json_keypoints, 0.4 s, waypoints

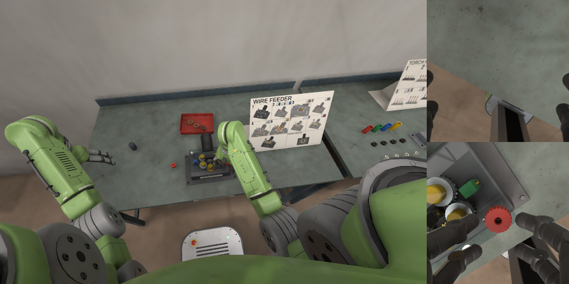R 403 -112 128, 0 0 -100, -57 -82 1, 36, tips 19 -26 146, 18 26 147, -18 25 147, -18 -26 147. L 419 423 216, 0 0 -100, 49 -87 0, 126, tips 18 74 147, 18 -74 147, -18 -74 147, -18 74 147. Base. Head -8 58. Camera 100 -9 830, 52 -8 -85, -14 -99 0
{"right": {"points": [402.9, -112.0, 247.5, 418.6, -89.6, 127.4, 386.4, -135.4, 127.7], "thumb": [18.5, -26.1, 146.4], "index": [18.4, 25.8, 146.7], "middle": [-18.4, 25.4, 146.7], "ring": [-18.4, -25.7, 146.6]}, "left": {"points": [418.5, 423.4, 335.8, 454.1, 359.6, 215.8, 382.9, 487.1, 215.8], "thumb": [18.4, 74.0, 146.6], "index": [18.4, -74.1, 146.5], "middle": [-18.4, -74.1, 146.5], "ring": [-18.4, 74.1, 146.5]}, "base": [0.0, 0.0, 0.000], "head": [-0.141, 1.012]}

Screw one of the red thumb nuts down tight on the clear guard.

{"right": {"points": [399.3, -123.0, 247.1, 399.7, -95.2, 127.1, 398.2, -150.7, 127.1], "thumb": [18.3, -26.6, 146.7], "index": [18.4, 25.8, 146.8], "middle": [-18.4, 24.8, 146.5], "ring": [-18.4, -25.2, 146.2]}, "left": {"points": [418.6, 423.3, 335.8, 454.3, 359.5, 215.8, 383.0, 487.1, 215.8]}, "base": [0.1, 0.1, 0.000], "head": [-0.143, 1.009]}
